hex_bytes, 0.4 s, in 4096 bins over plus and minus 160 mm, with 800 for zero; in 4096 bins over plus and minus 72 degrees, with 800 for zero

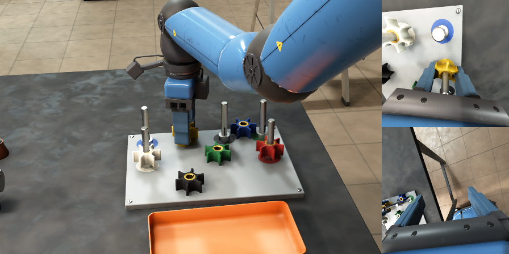R 355 400 901, -18 94 29, 98 20 -5, 94. L -26 535 874, 0 100 0, 18 0 98, 44. Camera 571, -1 52 86, 100 3 0

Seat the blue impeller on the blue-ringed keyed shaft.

8008008008008008000008028027FB80080080057E
